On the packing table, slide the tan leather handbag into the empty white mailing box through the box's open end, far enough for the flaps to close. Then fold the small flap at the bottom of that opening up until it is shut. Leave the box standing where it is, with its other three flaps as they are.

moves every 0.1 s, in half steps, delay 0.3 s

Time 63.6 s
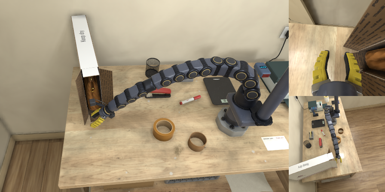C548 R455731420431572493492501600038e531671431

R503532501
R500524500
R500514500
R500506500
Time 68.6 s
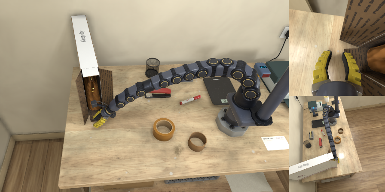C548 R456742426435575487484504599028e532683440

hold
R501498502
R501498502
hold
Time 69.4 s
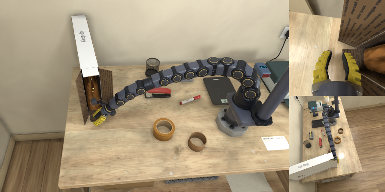C548 R456740427435575487484504599028e532681441

R504518484
R505520481
R504520486
R501520495
R499516503
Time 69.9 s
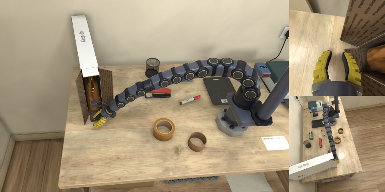C548 R457742425435575487484504599028e532682440

R499510505
R500504507
R500502507
R499502505
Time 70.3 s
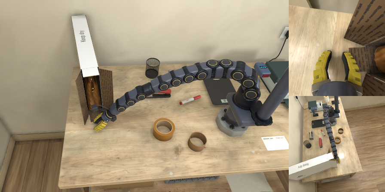C548 R457746423435574487484504599028e531685438

R499500505
hold
hold
hold
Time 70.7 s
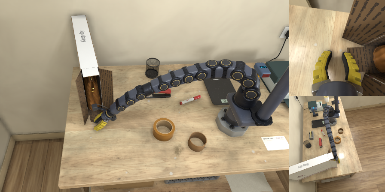C548 R457747425435575487484504599027e531687439

R498500504
R499500505
R499496505
R499494505
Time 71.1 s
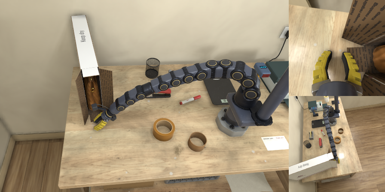C548 R457747425435575487484504599027e531687439

R499490505
R499488505
R497488507
R497490507
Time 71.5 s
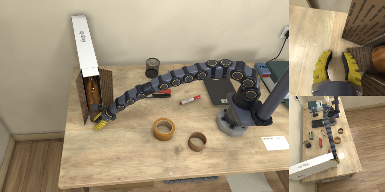C548 R456746425435575486484504599026e531686440

R498488508
R498488508
R498490508
R496492509
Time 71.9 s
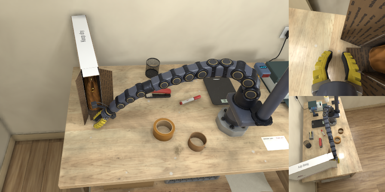C548 R456744426435575487484504599026e531684440

R496492509
R496492509
R498496508
R497498507
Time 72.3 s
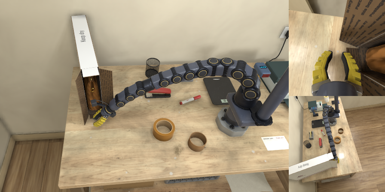C548 R456741426435575487484504599026e532682441

hold
hold
hold
hold
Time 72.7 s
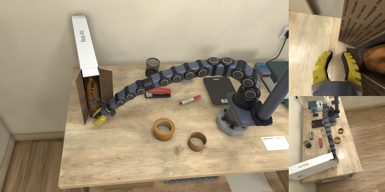C548 R456740427435575487484504599026e532681441

R499502498
R502504492500500500506
R504506484
R507506480500498500508
R504504479
